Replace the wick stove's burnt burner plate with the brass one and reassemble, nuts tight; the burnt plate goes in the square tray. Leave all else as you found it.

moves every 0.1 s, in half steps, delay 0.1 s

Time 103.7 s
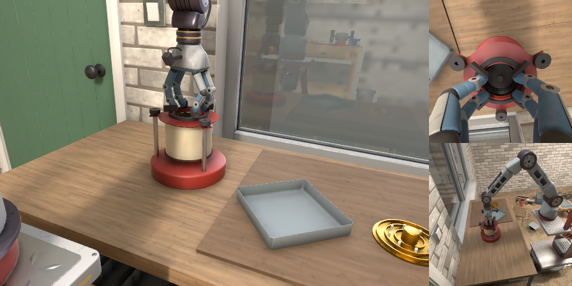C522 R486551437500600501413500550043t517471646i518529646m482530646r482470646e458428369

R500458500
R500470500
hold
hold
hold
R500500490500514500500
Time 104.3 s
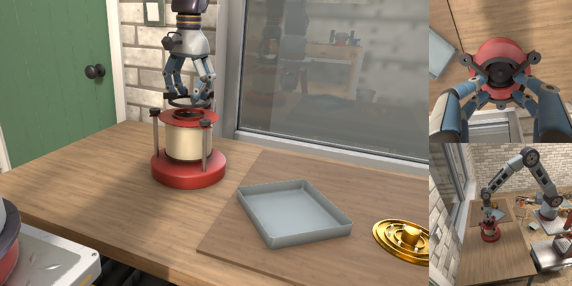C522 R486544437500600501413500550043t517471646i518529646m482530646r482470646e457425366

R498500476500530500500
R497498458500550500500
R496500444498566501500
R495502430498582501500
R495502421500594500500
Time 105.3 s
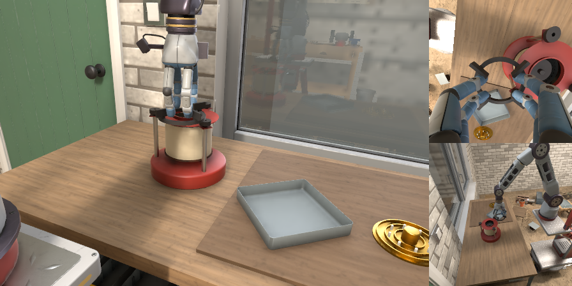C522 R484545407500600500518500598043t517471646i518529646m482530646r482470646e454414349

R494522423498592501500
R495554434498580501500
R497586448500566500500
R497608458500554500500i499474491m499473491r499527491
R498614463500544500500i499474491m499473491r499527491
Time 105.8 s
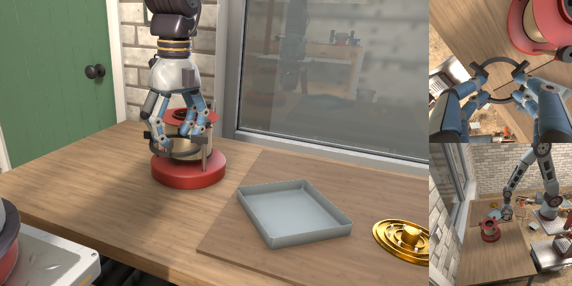C522 R483557389500600500582500558043t517471646i518529646m482530646r482470646e457413346

R499618473500530500500i499474491m499473491r499527491
R499614486500516500500i499474491m499473491r499527491
R499594496i499474491m499473491r499527491
R500570500i498474491m498473491r498527491
R500546500i498474491m498473491r498527491
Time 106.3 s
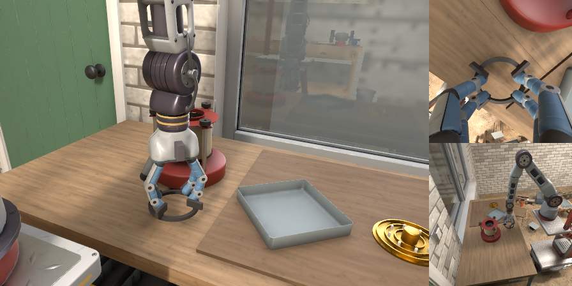C522 R482586383500600500593500536043t517471646i518529646m482530646r482470646e472431366

R500530500t501514496i499480494m499480494r499521494
R499514498t500505499i500493499m500493499r500507499
Rt500499500i500501500m500500501r500499500
Rm500501500
Rt500499500
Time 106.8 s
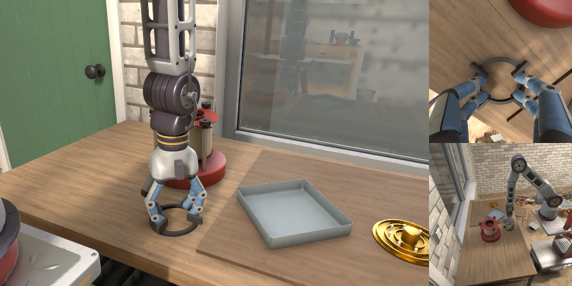C522 R482593383500600500593500537046t517469646i518531646m482531647r482469646e475437371

Ri500501500m500500499r500499500
Rt500497500i500502500m500502500r500498500
Rt501493500i500506500m500507500r500494500
Rt501492500i500507500m500508500r500493500
Rt501496500m500506500r500495500
Ri500502500m500502500r500498500
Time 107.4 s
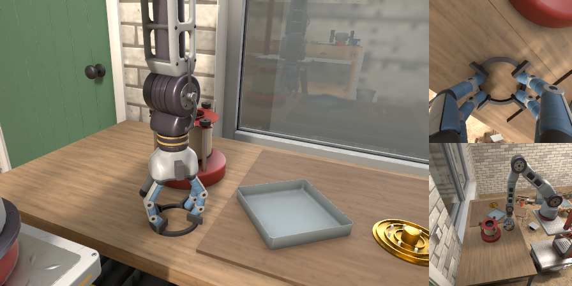C522 R482594383500600500593500537058t518463646i518536646m482537646r482464646e475437372

Rm500499500
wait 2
R500478500
R500452500
R501420502500502500500
R502398506500510500500t500502500i500498500m500498500r500502500
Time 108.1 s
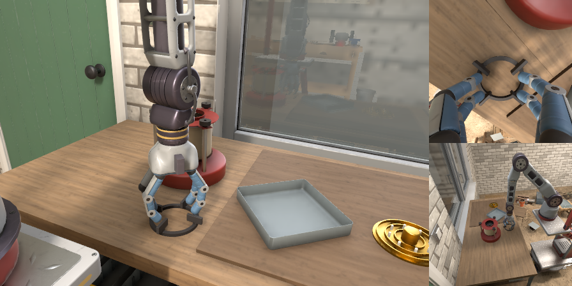C522 R482589383500600500593500537061t518461646i518538646m482538646r482462646e473433368

R507388518500534500500t500505500i500495500m500495500r500505500
R514392533498560501500t500508500i500492500m500492500r500508500
R521396548498584501500t500510500i500489500m500489500r500511500
R523402554500598500500t500511500i500488500m500489500r500512500
R523420556500602500500t500503499i500495499m500496499r500504499
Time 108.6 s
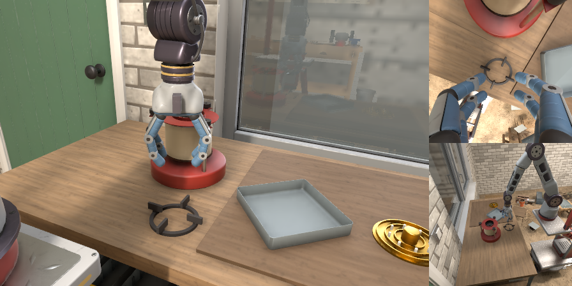C522 R485561389500600500600500497046t518469646i518531646m482531646r482468646e460416350

R523440556500602500500t501500500i500500501m500500501r500499500
R523464556500602503500t500501500i500499500m500499500r500501500
R523480556501604502500t500501500i500499500m500499500r500501500
R523490556500604500500t500504499i500493498m500493498r500507499
R521492555500602500500t500501500i500498500m500498500r500501500
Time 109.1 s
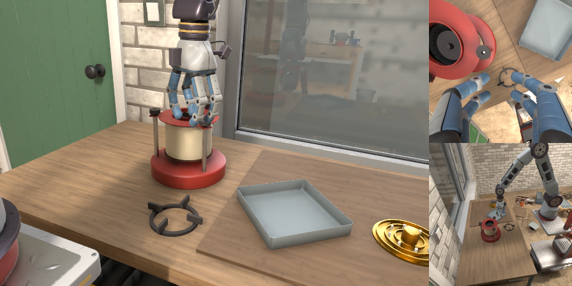C522 R491547404500600500556500417035t519474646i518526646m482526646r482474646e458415348

R522492552500596500500t500500501
R519492546500586500500t500503500i500496500m500496500r500504500
R515494534500564500500t500500501i500500501m500500501r500500501
R509496521500542500500t500501500i500498500m500498500r500501500
R503498510500520500500i500502501m500502501r500499501
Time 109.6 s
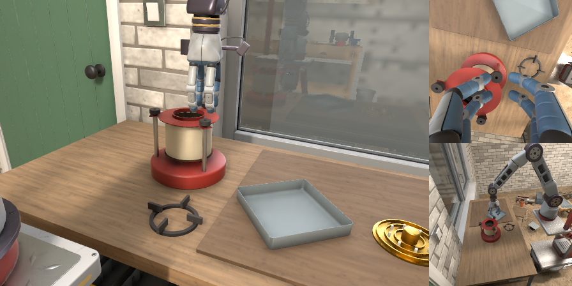C522 R497545416500600500479500402028t519477646i518521646m482521646r482478646e461419355

Ri500501500m500501500
hold
R500500500502500499500
hold
hold
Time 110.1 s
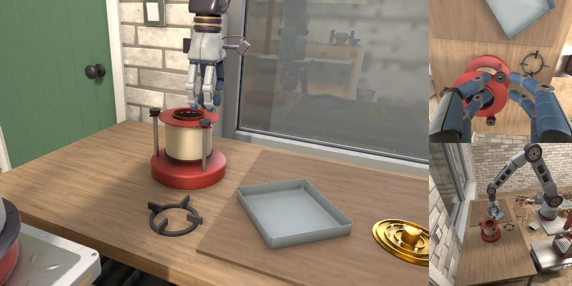C522 R497544418500600500471500404030t519477647i518522647m482523647r482477647e461419356

hold
R500520500t500503500i500496500m500497500r500504500
R500540500t500505500i500495500m500495500r500506500
R501550502i500495500
R500542500t500505500i500495500m500495500r500505500
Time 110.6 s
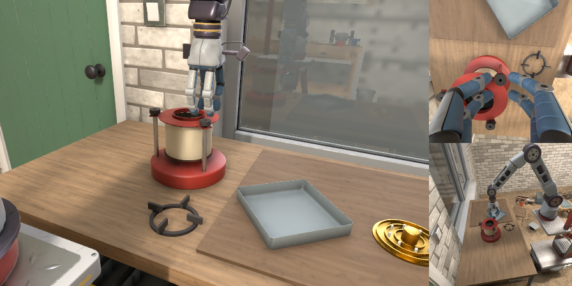C522 R497549418500600500471500404025t519479647i518520647m482521647r482479647e462421358

R500526500t500505500i500495500m500495500r500506500
Rt500505500i500495500m500495500r500506500
Rt500505500i500495500m500495500r500506500
Rt500505500i500495500m500495500r500506500
Rt500505500i500495500m500495500r500506500
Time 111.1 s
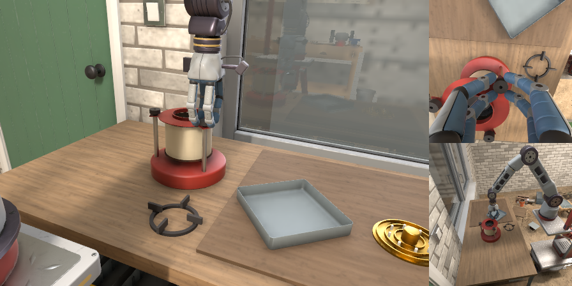C522 R497554418500600500471500404011t519487647i518513647m482514647r482488647e464423361

Rt500505500i500495500m500495500r500506500
Rt500505500i500495500m500499500r500502499
Rt500505500i500495500
Rt500502499i500495498m500494498r500507497
Rt500505497i500491495m500489495r500512495
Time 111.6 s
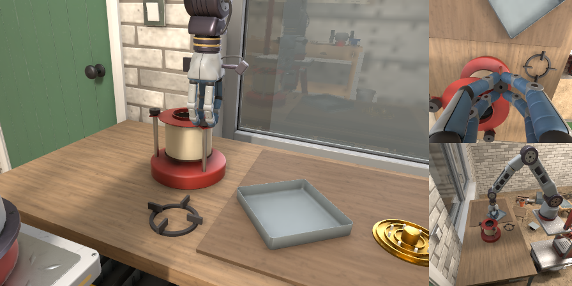C522 R497554418500600500471500404000t519493647i518508647m482511647r482491647e464423361

hold
R500500500500492500500
R500500500500450500500m500493497
R502500499500406500500
R502500499500384500500t500503498
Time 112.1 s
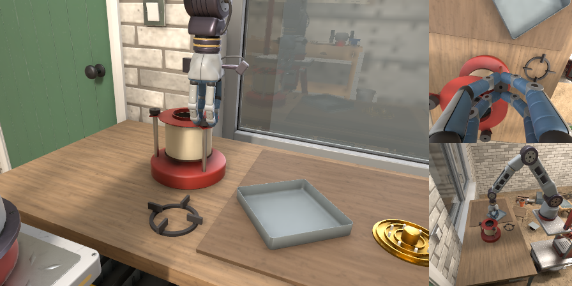C522 R497554418500600500485500401000t519494646i518507646m482507645r482494646e464423361

R502500499500378500500t500504497i500491495m500492496r500511495
R500500500499378498500t500505497i500489495m500491496r500512494
R500500500499386498500t500507497i500488494m500489495r500514493
R500498500500426500500i500489495
Rr500513494
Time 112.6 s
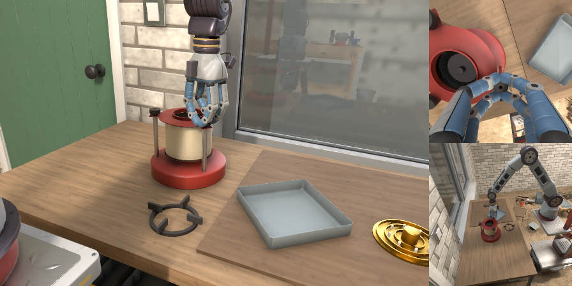C522 R497554418500600500579500439000t519494645i518506646m482506645r482494646e464424361

Rt499505498i500490496m500492497r500511495
Rt499504498i500492496m500494497r500510496
hold
Rm500493497
R502500499500474500500i500492497
R502500499500432500500
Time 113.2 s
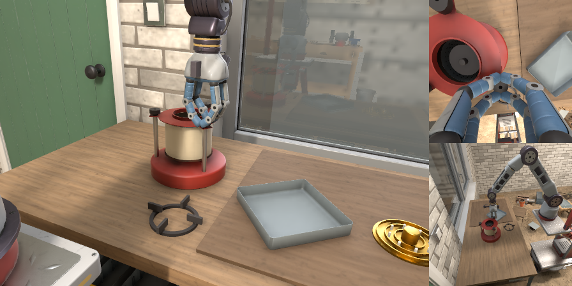C522 R497554418500600500587500451000t518494645i518506646m482506645r482494646e464424361

R500500500500402500500i500491496
R500500500500390500500t500506497i500490495m500491496r500512494
R502500499502388499500i500489495m500490496r500513494
R502500499502388499500t500507497i500488494m500489495r500514493
R500498500499388498500r500514494
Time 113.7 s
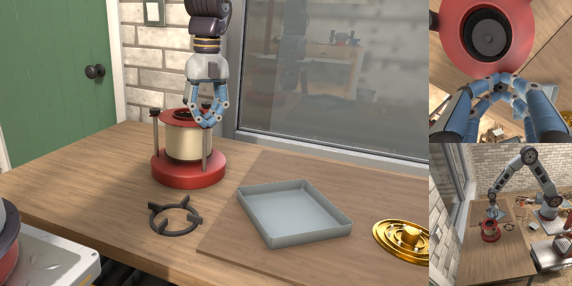C522 R497554418500600500592500539000t519494645i518506646m482506645r482494646e464423361

R500500500499388498500
R500500500500388500500
R503498500500388500500
R503500500500390500500
R500500500500390500500
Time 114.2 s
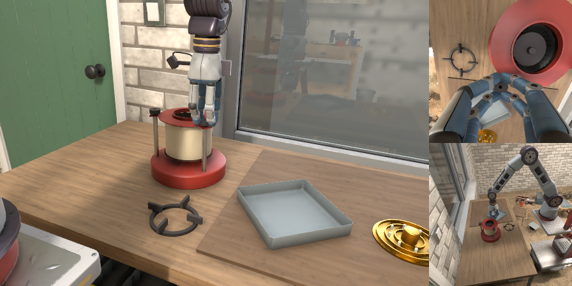C522 R497554418500600500515500599000t519494645i518506646m482506645r482494646e464423361

R500498500500388500500
R500498500499388498500
R501500502499388498500
R501500502500388500500
R500498500500390500500
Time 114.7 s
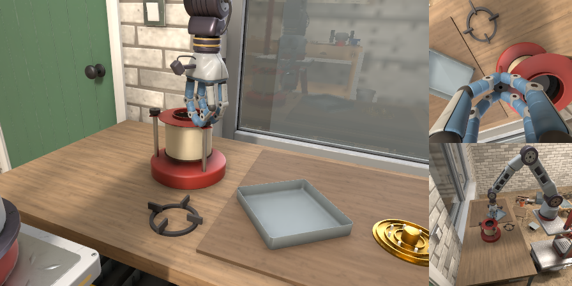C522 R497554418500600500423500564000t519495645i518506646m482506645r482495646e464423361

R500498500500390500500
R500500500500388500500
R500500500500388500500
R500500500500388500500t500505497i500490495m500491496r500512494
R500500500500388500500t500499499i500498498m500498499r500503497
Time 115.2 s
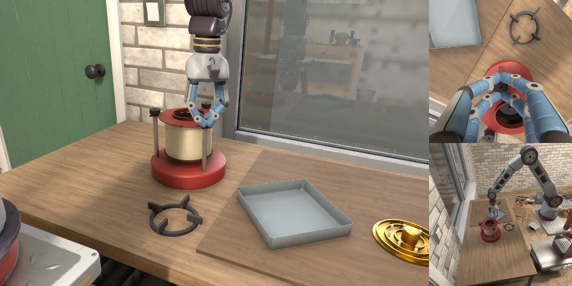C522 R497554418500600500405500468000t519495645i518506646m482506645r482495647e464423361

R500498500500440500500t500492501i500507500m500507501r500493500
R502498499500532500500t500490501i500510500m500510501r500490500
R502500499500598500500i500510501m500510501r500490500
R500500500500620500500m500507501r500493501
R498500501500622500500i500502501m500503501r500497501
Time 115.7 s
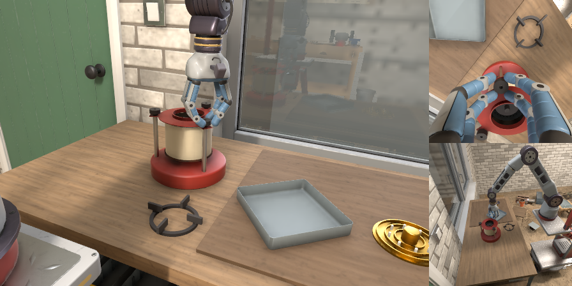C522 R497554418500600500403500476015t519485646i518515646m482515646r482485646e464423361

R500500500500622500500m500501500
R500502500500622500500m500499500
R500500500500622500500m500499500
R500500500500622500500
R500500500501622502500
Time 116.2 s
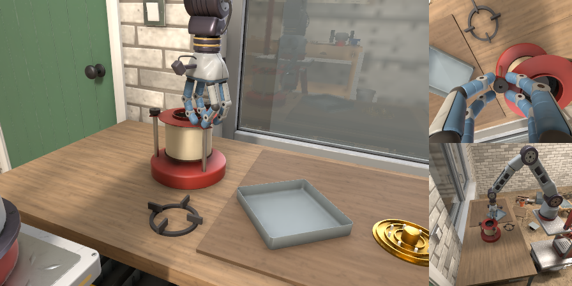C522 R497554418500600500436500577016t519484646i518516647m482516647r482483647e464423361

R500500500501622502500
R500500500500622500500
R500500500500622500500
R500500500501622502500
R500500500501624502500
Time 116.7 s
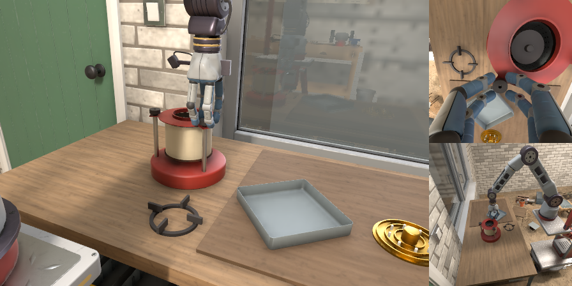C522 R497554418500600500541500591016t519484646i518516647m482516647r482483647e464423361

R500500500500624500500
R500500500500622500500
R500500500500622500500
R500500500501622502500
R500500500501622502500
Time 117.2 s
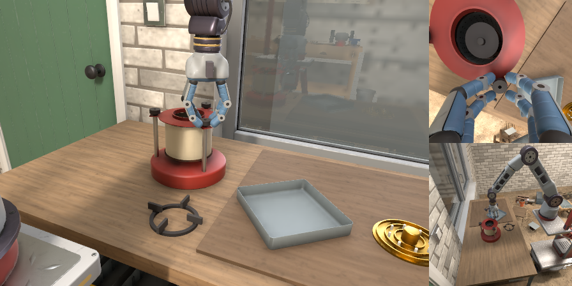C522 R497554418500600500600500502016t519484646i518516647m482516647r482483647e464423361

R500500500500622500500
R500500500500622500500
R500500500500622500500t500502501i500496500m500496500r500505500
R500500500500622500500t500504501i500495500m500495500r500506500
R500500500500622500500i500494500m500494500r500506500
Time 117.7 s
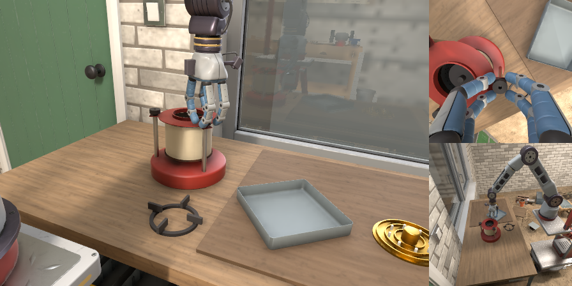C522 R497554418500600500545500411014t519485647i518515647m482515647r482485647e464423361

R500500500501622502500t500506500i500494500m500494500r500507500
R500500500501570502500t500506500i500494500m500494500r500506500
R500500500500474500500t500506499i500494499m500499499r500506499
R500500500499404498500t500502499i500497499m500497498
R500500500499380498500t500505498i500492497m500491497r500509496
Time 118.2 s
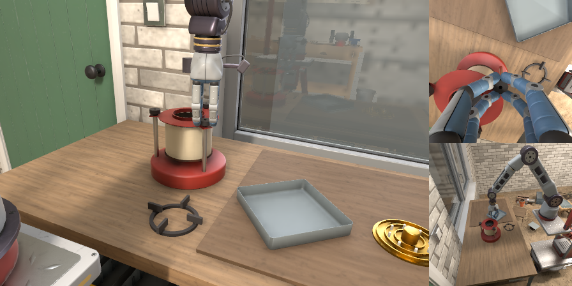C522 R497554418500600500505500400000t519493647i518508647m482509647r482492648e464423361

R500500500500378500500t500508497i500488495m500486495r500514494
R500498500500378500500t499509496i500486493m500485494r500516492
R500498500500378500500
R500500500500376500500t499508496
R503500500500376500500t500508496i500486494
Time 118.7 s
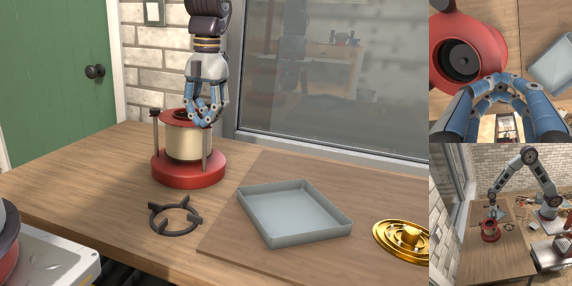C522 R497554418500600500592500461000t519495646i518506646m482505646r482494647e464423361

R500498500500378500500
R500498500500378500500
R500498500500378500500
R500500500500378500500
R500500500502378499500
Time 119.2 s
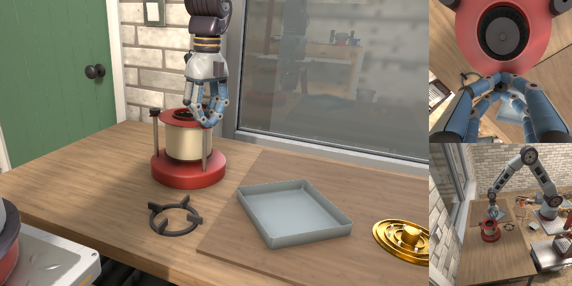C522 R497554418500600500575500566000t519495646i518506647m482505646r482494647e464423361

R500498500502376499500
R500498500500376500500
R500500500499378498500
R502500499499378498500
R502498499500378500500
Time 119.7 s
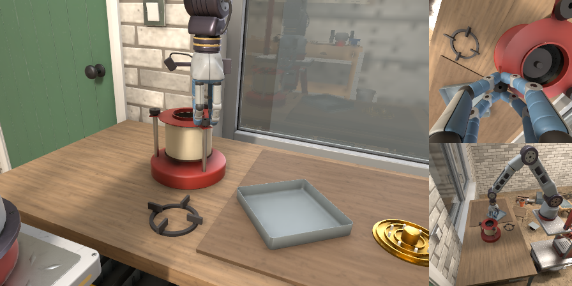C522 R497554418500600500473500596000t519495646i518506647m482505646r482494647e464423361

R500500500500378500500
R500500500499378498500i500486493r500515493
R500498500499376498500
R502498499500376500500
R502500499500378500500
